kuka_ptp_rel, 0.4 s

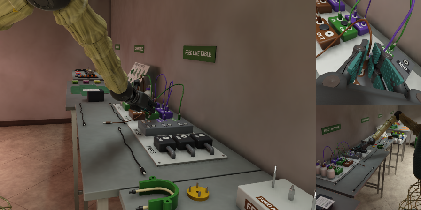R joints 126 56 25 115 -21 21 -53, 814 -307 111, 81 38 -44, 42 -91 0, 11. Torso joints 623. Camera 215 -1279 378, 53 82 -22, 84 -54 4

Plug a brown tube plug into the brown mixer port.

PTP_REL {A1 -1.25, A2 0.21, A3 0.64, A4 -0.30, A5 -1.88, A6 0.48, A7 1.38}
GRIP(9.1)
